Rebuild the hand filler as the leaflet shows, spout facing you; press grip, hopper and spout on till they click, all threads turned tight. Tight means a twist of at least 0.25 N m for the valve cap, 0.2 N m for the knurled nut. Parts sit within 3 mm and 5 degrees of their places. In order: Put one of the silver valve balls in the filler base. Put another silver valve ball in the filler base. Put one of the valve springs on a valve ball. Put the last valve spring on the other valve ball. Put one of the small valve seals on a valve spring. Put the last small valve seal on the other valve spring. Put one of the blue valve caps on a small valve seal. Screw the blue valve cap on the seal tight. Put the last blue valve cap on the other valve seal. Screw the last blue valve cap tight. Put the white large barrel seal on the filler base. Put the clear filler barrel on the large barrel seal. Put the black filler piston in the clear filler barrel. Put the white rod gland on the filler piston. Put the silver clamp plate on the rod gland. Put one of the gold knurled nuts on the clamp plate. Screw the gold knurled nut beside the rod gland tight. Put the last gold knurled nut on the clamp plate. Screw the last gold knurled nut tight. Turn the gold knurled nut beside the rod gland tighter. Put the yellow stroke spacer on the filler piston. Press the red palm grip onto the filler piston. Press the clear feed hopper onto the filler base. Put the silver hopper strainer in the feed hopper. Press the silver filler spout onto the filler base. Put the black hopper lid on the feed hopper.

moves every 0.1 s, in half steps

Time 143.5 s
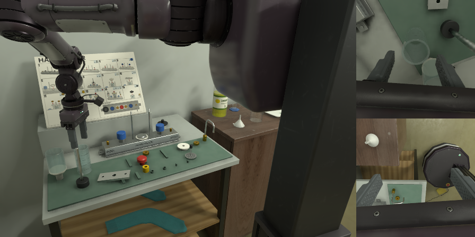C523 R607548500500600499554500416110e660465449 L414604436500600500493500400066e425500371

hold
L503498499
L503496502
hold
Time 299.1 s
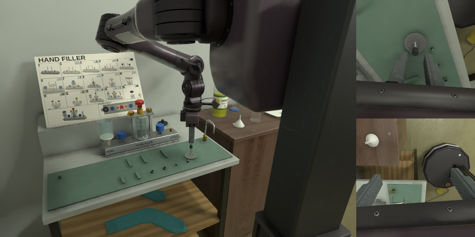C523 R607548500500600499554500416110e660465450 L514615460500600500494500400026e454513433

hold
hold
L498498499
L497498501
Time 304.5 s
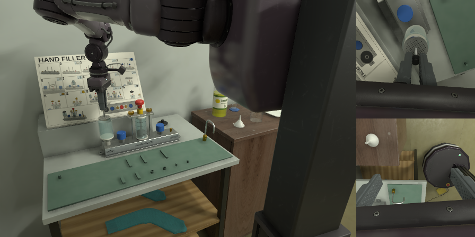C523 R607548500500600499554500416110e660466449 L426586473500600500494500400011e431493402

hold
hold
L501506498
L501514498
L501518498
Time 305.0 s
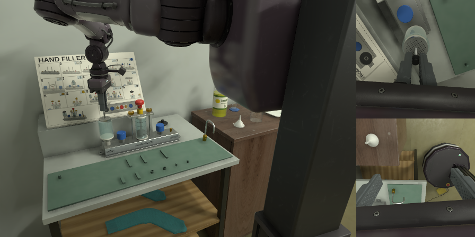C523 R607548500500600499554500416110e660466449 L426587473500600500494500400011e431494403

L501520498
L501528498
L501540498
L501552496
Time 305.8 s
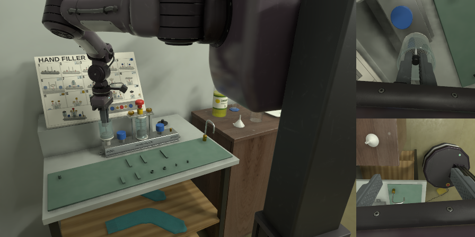C523 R607548500500600499554500416110e660466449 L426605474500600500494500400011e432501407

L502502497
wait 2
L499500497500500500510
L499500497500500500507
hold
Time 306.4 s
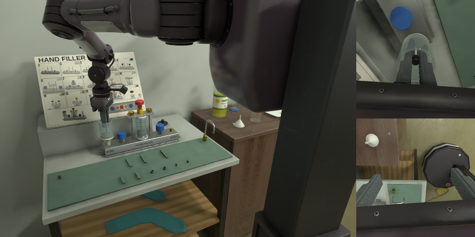C523 R607548500500600499554500416110e660466449 L426605473500600500494500400011e432502407

hold
hold
L501498498
hold
hold
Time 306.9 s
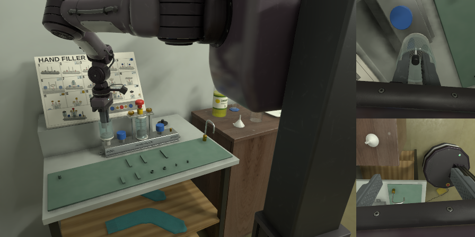C523 R607548500500600499554500416110e660466449 L426605473500600500494500400018e432502407

hold
L501476498
L501450498500500500508
L504420498e497462491
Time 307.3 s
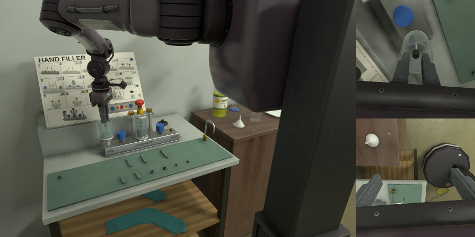C523 R607548500500600499554500416110e660466449 L426598473500600500494500400018e432500405

L513404499500504500500
L540408505500512500500
L570424510499518502500e512460515
L585436516499524502500e520454528
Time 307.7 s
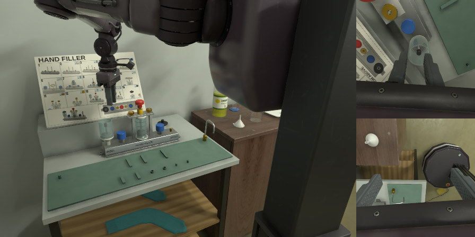C523 R607548500500600499554500416110e660465450 L437579475499600501484501401026e432490404

L592442517498526499500e522460532
L597450516498526499500e528458538
L599460517500528500500e531462540
L602482517500530500500e532480545
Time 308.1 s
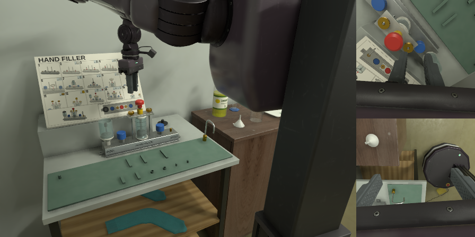C523 R607548500500600499554500416110e660465450 L458570480499600501463500407026e437481410

L605502519498530499500e537494556
L603518518498528499500e541504561
L602528519501528498500e544510560
L602534517501530498500e546510557
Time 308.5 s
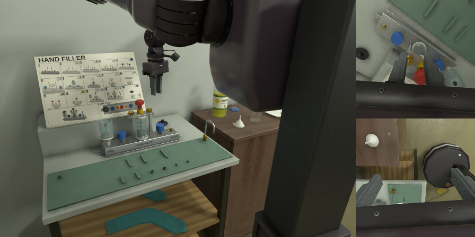C523 R607548500500600499554500416110e660465450 L481575485499600500443500418026e445481422

L602532517501530498500
L602532517500528500500
L599532517500528500500
L600532518501528498500
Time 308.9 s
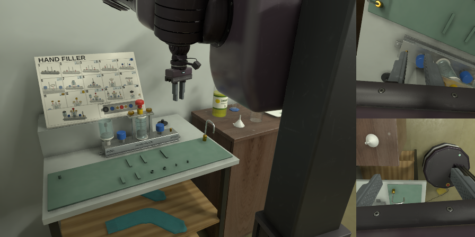C523 R607548500500600499554500416110e660466449 L504582489499600500426499432026e458484435

L600532518501528498500
L600532516501530498500e585518546
L595534515501528498500e582526540
L580542512502524501500e574538532
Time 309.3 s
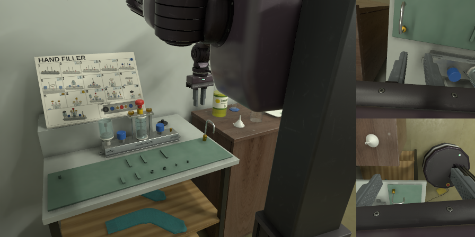C523 R607548500500600499554500416110e660465449 L526590494500600500414500449026e475489445

L563550510500518500500
L534544506501510498500
L512534501
L499518497
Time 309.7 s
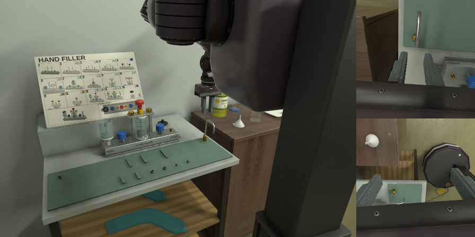C523 R607548500500600499554500416110e660465450 L533599495500600500411500455026e484496448

hold
hold
hold
hold
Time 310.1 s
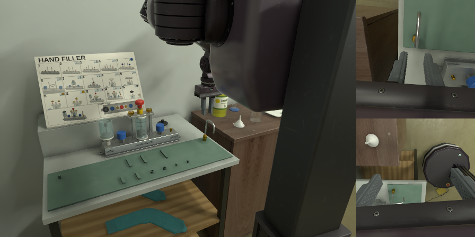C523 R607548500500600499554500416110e660465449 L533599495500600500411500455026e485496448

hold
L495498497
hold
L496498495
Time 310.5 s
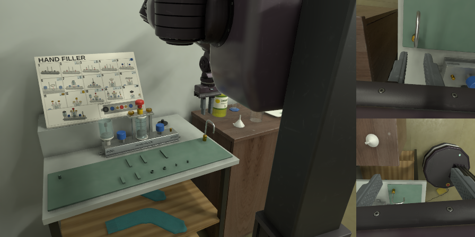C523 R607548500500600499554500416110e660465449 L532599495500600500411500455026e484496448

hold
hold
hold
L503514495500502500500
L504530493
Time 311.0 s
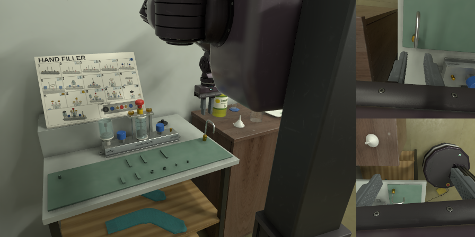C523 R607548500500600499554500416110e660465449 L533600495500600500410500456026e484497448

L503544492500502500500
L501552496
L499554497
L498552496
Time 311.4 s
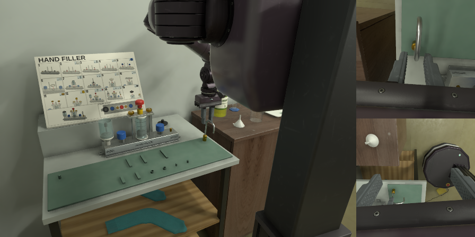C523 R607548500500600499554500416110e660465449 L533612494500600499410500457026e487504449

L498542496
L499528497
L499514497
hold
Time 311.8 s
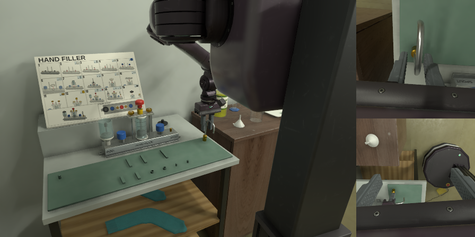C523 R607548500500600499554500416110e660465449 L533619494500600500410500457026e489509449

hold
L497496498500500500474
hold
hold
